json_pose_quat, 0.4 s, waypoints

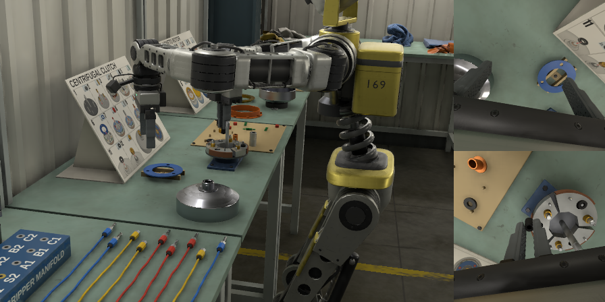R 362 -70 92, 0 -1 -100, -80 60 0, 13. L 467 261 135, 0 0 -100, 50 -86 0, 110. Base. Camera -89 1574 560, 25 -92 -31, -96 -27 3
{"right": {"position": [0.362, -0.070, 0.092], "rotation": [0.004, 0.446, -0.895, 0.002], "gripper": 0.013}, "left": {"position": [0.467, 0.261, 0.135], "rotation": [0.001, -0.965, -0.261, 0.001], "gripper": 0.110}, "base": [0.000, 0.000, 0.000]}

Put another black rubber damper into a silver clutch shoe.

{"right": {"position": [0.365, -0.044, 0.085], "rotation": [0.000, 0.426, -0.905, 0.000], "gripper": 0.000}}
